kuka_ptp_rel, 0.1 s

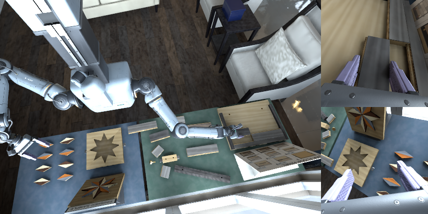R joints 48 134 -49 131 -40 44 -89, 293 -435 342, 35 45 -82, 56 -80 -20, 94. L joints 64 22 109 61 19 -5 107, 329 894 39, -1 79 -61, 100 1 0, 62. Torso joints 432. Base. Camera 582 272 1331, -41 4 -91, 17 99 -4

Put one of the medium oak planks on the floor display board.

R: PTP_REL {A1 -0.02, A2 -0.05, A3 0.05, A4 -0.03, A5 0.00, A6 -0.01, A7 0.03}
L: PTP_REL {A1 0.27, A2 0.41, A3 -0.12, A4 -2.01, A5 0.18, A6 1.71, A7 0.27}
L: GRIP(52.5)
